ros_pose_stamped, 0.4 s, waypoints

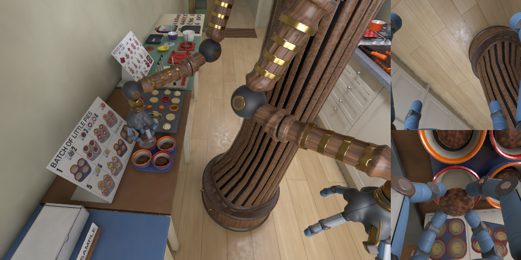R 599 -115 90, 0 0 -100, 97 25 0, 49, tips 0 -34 178, 35 -1 178, 0 35 178, -34 -1 177. L 110 590 223, 0 0 -100, 97 -25 0, 195, tips 0 110 179, 110 0 179, 0 -110 179, -110 0 179. Base. Camera 580 623 841, -23 -66 -72, -94 34 -1
right_pose: {position: {x: 0.5990, y: -0.1154, z: 0.0904}, orientation: {x: 0.611, y: 0.792, z: -0.002, w: 0.001}}
right_gripper: {position: 0.0492}
right_thumb: {thumb_x: 0.0000, thumb_y: -0.0341, thumb_z: 0.1782}
right_index: {index_x: 0.0350, index_y: -0.0005, index_z: 0.1779}
right_middle: {middle_x: 0.0001, middle_y: 0.0347, middle_z: 0.1777}
right_ring: {ring_x: -0.0344, ring_y: -0.0005, ring_z: 0.1774}
left_pose: {position: {x: 0.1099, y: 0.5898, z: 0.2227}, orientation: {x: 0.791, y: 0.612, z: 0.001, w: 0.001}}
left_gripper: {position: 0.1954}
left_thumb: {thumb_x: 0.0000, thumb_y: 0.1097, thumb_z: 0.1789}
left_index: {index_x: 0.1098, index_y: 0.0000, index_z: 0.1788}
left_middle: {middle_x: 0.0000, middle_y: -0.1098, middle_z: 0.1788}
left_ring: {ring_x: -0.1098, ring_y: 0.0000, ring_z: 0.1788}
base: {forward: 0.0000, left: 0.0000, turn_left: 0.000}

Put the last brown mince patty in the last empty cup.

right_pose: {position: {x: 0.5981, y: -0.1153, z: 0.0746}, orientation: {x: 0.611, y: 0.792, z: 0.000, w: 0.000}}
right_gripper: {position: 0.0337}
right_thumb: {thumb_x: 0.0000, thumb_y: -0.0308, thumb_z: 0.1772}
right_index: {index_x: 0.0302, index_y: -0.0004, index_z: 0.1760}
right_middle: {middle_x: 0.0002, middle_y: 0.0303, middle_z: 0.1759}
right_ring: {ring_x: -0.0302, ring_y: -0.0003, ring_z: 0.1758}
left_pose: {position: {x: 0.1097, y: 0.5896, z: 0.2228}, orientation: {x: 0.791, y: 0.612, z: 0.001, w: 0.000}}
